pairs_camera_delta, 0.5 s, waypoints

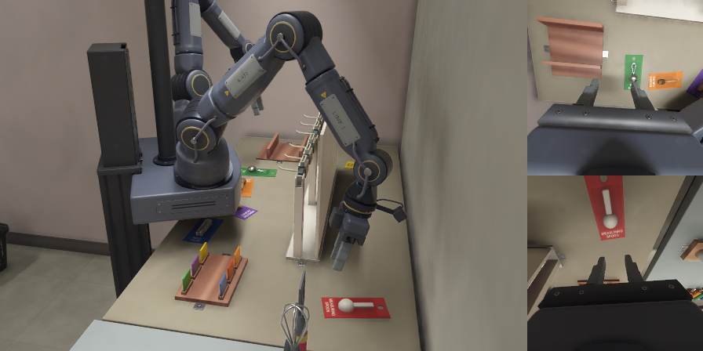R 161 183 1050, -27 90 35, -5 35 -94, 35. L -19 -248 1809, 26 91 33, -21 39 -90, 59. Base. Camera 717, 0 -92 -40

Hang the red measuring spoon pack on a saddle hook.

R: position x=+63 y=+67 z=+27 rotation rx=+3.0 ry=-4.0 rz=+3.0 | L: position x=+0 y=+0 z=-1 rotation rx=+0.0 ry=-0.1 rz=+0.1 | base forward=+0 left=+0 turn_left=+0.0
